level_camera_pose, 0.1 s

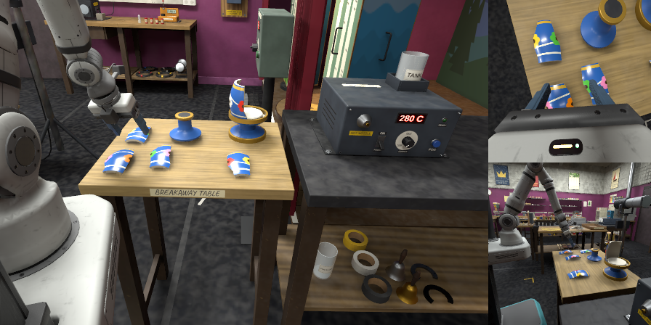R -309 380 786, 19 90 40, 98 -14 -16, 77. Camera 465, 2 52 86, 100 -4 0
R423595446519590540598486484077

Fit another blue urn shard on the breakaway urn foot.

R417599443510592537599488502077
